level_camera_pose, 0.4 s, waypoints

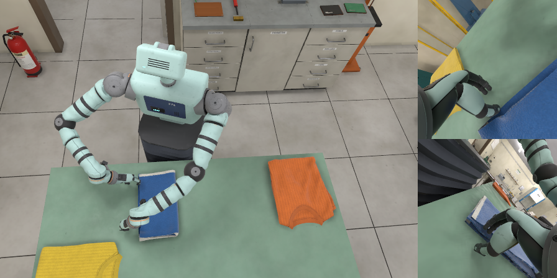R -291 1437 548, 21 98 2, 98 -21 5, 34, tips 13 16 105, 18 63 105, 3 63 105. L -267 1437 333, 21 98 2, 97 -21 14, 34, tips 12 -16 104, 18 -63 105, 4 -63 105. Base. Camera 2289, 5 87 49, 100 -6 0
R427859387521598502598479505034t500500500i500500500m500500500 L433859333521598502597479514034t500500500i500500500m500500500 B500500500

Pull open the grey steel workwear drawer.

R423854389514599501599486506034i500500501 L429853335514599501598486514034t500499500
